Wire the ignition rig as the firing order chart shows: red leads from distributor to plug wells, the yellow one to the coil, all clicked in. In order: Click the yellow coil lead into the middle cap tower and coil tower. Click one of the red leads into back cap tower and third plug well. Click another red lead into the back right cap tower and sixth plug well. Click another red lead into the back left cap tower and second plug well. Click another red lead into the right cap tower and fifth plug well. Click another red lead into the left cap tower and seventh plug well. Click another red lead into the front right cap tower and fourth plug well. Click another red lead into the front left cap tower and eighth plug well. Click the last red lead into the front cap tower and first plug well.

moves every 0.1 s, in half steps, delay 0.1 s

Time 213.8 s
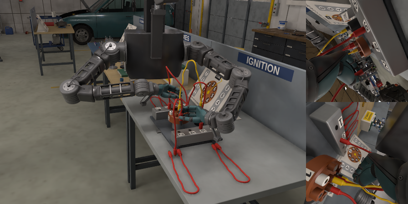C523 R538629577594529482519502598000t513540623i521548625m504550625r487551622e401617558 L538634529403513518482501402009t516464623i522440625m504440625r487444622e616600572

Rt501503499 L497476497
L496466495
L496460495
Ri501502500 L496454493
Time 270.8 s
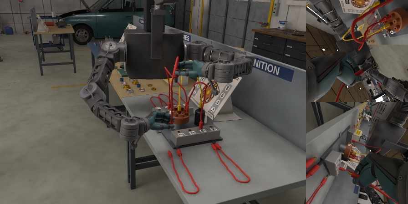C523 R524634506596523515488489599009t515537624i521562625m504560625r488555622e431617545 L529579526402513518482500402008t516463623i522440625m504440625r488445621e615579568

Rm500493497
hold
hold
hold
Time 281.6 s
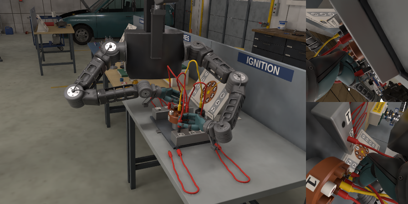C523 R543637578590531468531510595009t516537624i521562626m504559625r488555622e405624561 L537645530402507519481499402012t515466624i522439625m504439625r488444622e612607572

hold
hold
hold
hold
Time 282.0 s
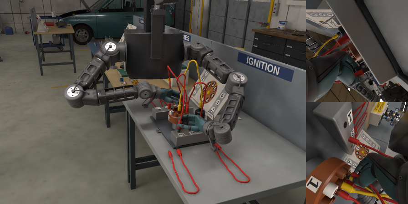C523 R543637578590530468531510595009t515537624i521562626m504559625r488555622e404624561 L537646530402507519481499402012t514466624i522439625m504438625r488444622e612608572

R504506499501500504500t503526489i499483494m500492497 L499502498502500499500t504474490i498517495m501509497
R508508498502500506500t504533483i499479491m500490495 L499506498t505467485i498521492m501511495
R505514496t504534483i499478491m500489495 L498516501501500497500t505466484m501512495
R501518497t505534482i499477490r500499500 L501526502i500523491
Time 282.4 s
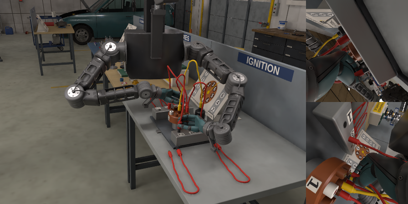C523 R543638578589532468531510595008t515538624i521562626m504559625r488555622e406625560 L537647530402507519481499402012t515465624i520439626m504438626r488444622e611608571

R499520498m501488495 L501530502
R499522496 L501532502t505466484r500502500
R499524496t506533483 L502530499m500513494r500503500
R498524494 L502532499e492506496
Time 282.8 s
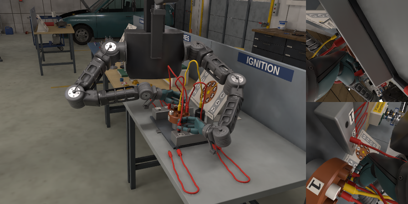C523 R544640578589532468531509595008t514538624i522562626m503559626r488554622e405625561 L537650530402506520480500402011t513466624i528440626m504438626r488444622e609610571

R499518496 L503530501t506465483m501513495e495504497
R499520496 L504520499e496504499
L502518499e498504501
Le498504501
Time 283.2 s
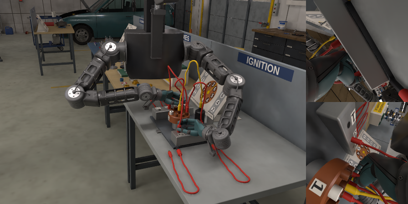C523 R544640578590531468531509595008t513538624i522562626m503559626r488554622e405625561 L537652530402507520480501402011t514466624i528440626m504439626r487445623e608610570

Rt506534483
hold
hold
R499512496 L502510499
R499504498 L502504499
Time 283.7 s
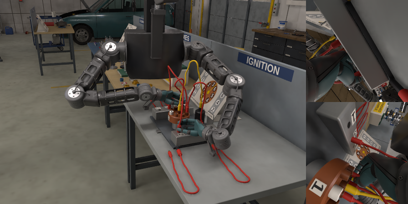C523 R544640578590531468531509595008t513538624i522562626m503559626r488554622e405625561 L537652530402507520480501402011t513466624i528440626m504439626r487445623e608610570

R502498499 L502498499
R502494499 L502492499
R502494499
L501494497
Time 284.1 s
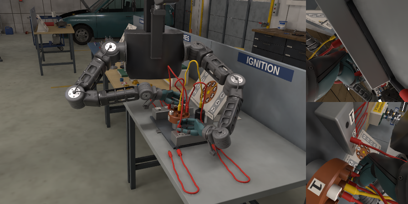C523 R544640578589533468531509595008t515538624i522562626m504559626r488554622e406625561 L537652530402508519481501402011t516467624i529441626m504440626r488445622e610609571

hold
hold
Rt501518493i498488496m501494497 L503496497t503467485i490519492m500511495r500501499
Rt499500500i499500500m500500501 Lt501482494i491510496m500504498r500495500
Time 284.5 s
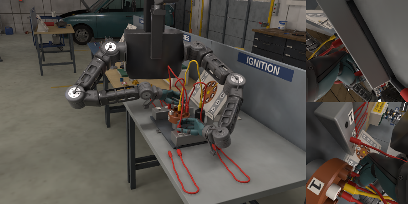C523 R544639578589533468531510595008t516538624i523562626m504559626r488554622e406625561 L537651530402508519481500402011t516466624i528440626m505440626r488445622e609609571

R500496500t500498500i500502500m500502500r500502500 L506496498t499501499i494498498m499496499r500489500
Rt499496500i501504500m499504500r500505500 L510494497500498500500t499508500i500493499m500493499r500491499
R496498501t499489499i500508499m500509499r500511500 L517494494500494500500t499509500i499493499m500493499r500491499
R492498502t498488499m500508499r500509499 L527498491500492500500t498508500i499494500m500495500
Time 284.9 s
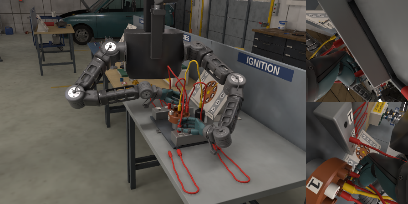C523 R543639578589532468531510595018t516533624i523567626m503563626r488559622e406625561 L539650529402508517483500402023t515472624i522434625m504433625r488435621e611609571

R487496504t499492500i499501499m500505499r500509500e485490501 L525496486500490500500t499503500i499498500m500499500
R484494507t499498501i499498500m500501500r500506500e484490501 L521490474500488500500
R481492506t500501501e482490504 L510482461500486500500t500499500i500501500
R478492503e477488507 L502478453500486500500
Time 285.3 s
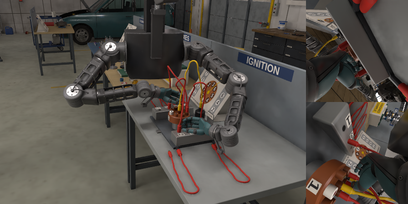C523 R540637579589533468531510595028t515525624i522569625m504568625r488568622e403623561 L543648524401508509491499400028t515475624i521432625m504432625r488432621e612608572

R462490481e459468509 L493482460500490500500
R445488455499502498500e440450515 L494488470
R430484433499504498500e425444529 L494490475m500500501
R423484424499504496500 L494490477
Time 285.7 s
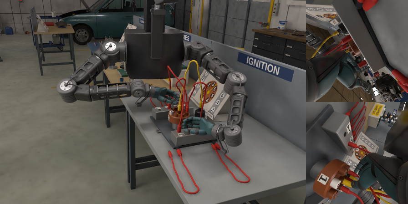C523 R530635571589532467532510594027t515526625i521568625m504568625r488569622e392615565 L542645517400508505495499400027t515475624i521432625m504432625r488432621e608607569

R424486422499504496500 L494488477497500499500
R426486421499506496500 L495486478
R427488419497508497500 L495482478497498499500
R428488414496508495500 L494482481
